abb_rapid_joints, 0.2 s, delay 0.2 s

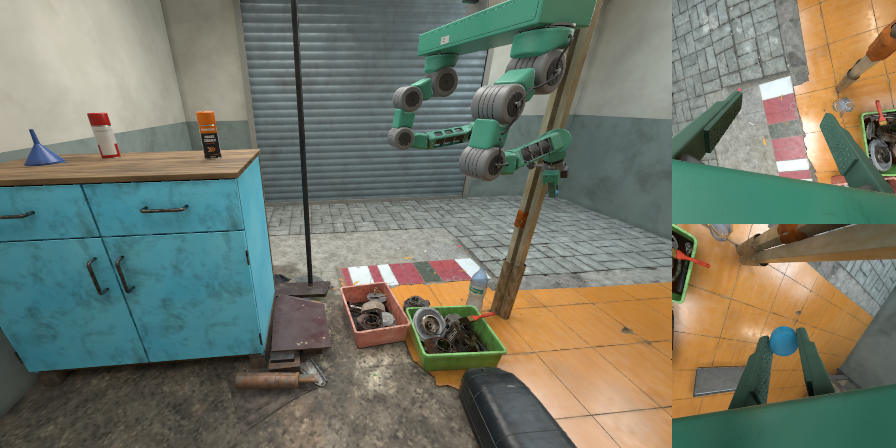R joints -12 -59 39 121 154 87 -134, 323 -168 768, 45 9 -89, 75 49 44, 30. L joints -4 -66 47 117 152 80 -58, 334 232 769, 50 5 -86, -55 -75 -36, 102. Torso joints 213. Base. Camera -822 -992 1128, 24 88 -40, 96 -27 -1
T_ROB_R: MoveAbsJ [-12.0,-59.3,39.2,121.0,154.5,87.1,-134.1], vmax, fine, tool0;
T_ROB_R: g_MoveTo 29.7;
T_ROB_L: MoveAbsJ [-4.4,-66.1,47.0,116.7,151.7,80.1,-57.9], vmax, fine, tool0;
T_ROB_L: g_MoveTo 101.6;
Set_torso [213.5];
Set_base [0.0,0.0,0.0];

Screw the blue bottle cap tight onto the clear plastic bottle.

T_ROB_R: MoveAbsJ [-12.0,-59.2,39.4,122.0,153.9,88.7,-134.7], vmax, fine, tool0;
T_ROB_R: g_MoveTo 20.1;
T_ROB_L: MoveAbsJ [-4.4,-66.4,47.5,117.5,151.2,81.4,-58.5], vmax, fine, tool0;
Set_torso [176.7];
